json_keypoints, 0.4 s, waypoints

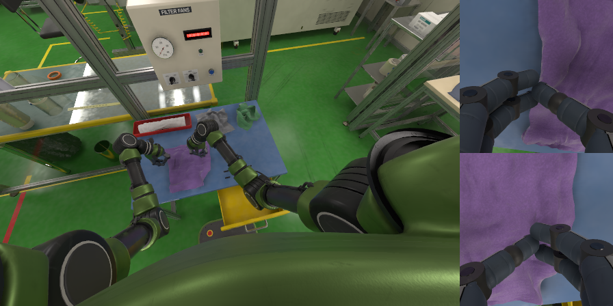R 529 52 882, 0 0 -100, -7 -100 0, 0, tips 0 -6 144, 12 3 146, -12 5 146. L 528 255 882, 0 0 -100, 10 -99 0, 0, tips 0 5 143, 12 -6 146, -12 -4 146. Base. Camera 98 -14 1664, 45 -11 -89, -23 -97 0
{"right": {"points": [528.7, 53.0, 1001.8, 529.4, 62.4, 881.8, 528.1, 42.5, 881.8], "thumb": [0.0, -6.1, 143.5], "index": [11.5, 3.1, 146.0], "middle": [-11.5, 4.9, 146.0]}, "left": {"points": [528.8, 254.7, 1001.8, 529.3, 244.7, 881.8, 527.2, 264.6, 881.8], "thumb": [0.0, 4.5, 142.7], "index": [11.5, -6.3, 145.7], "middle": [-11.5, -4.1, 146.4]}, "base": [0.0, 0.0, 0.000]}

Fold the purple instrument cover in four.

{"right": {"points": [464.6, 79.6, 994.7, 465.5, 89.0, 874.7, 463.7, 69.1, 874.8], "thumb": [0.0, -6.0, 143.9], "index": [11.5, 2.1, 146.1], "middle": [-11.5, 4.4, 145.9]}, "left": {"points": [466.4, 247.9, 994.4, 467.0, 237.9, 874.4, 465.1, 257.8, 874.4], "thumb": [0.0, 0.8, 141.9], "index": [11.5, -2.3, 144.8], "middle": [-11.5, -1.7, 145.6]}, "base": [0.0, 0.5, 0.000]}
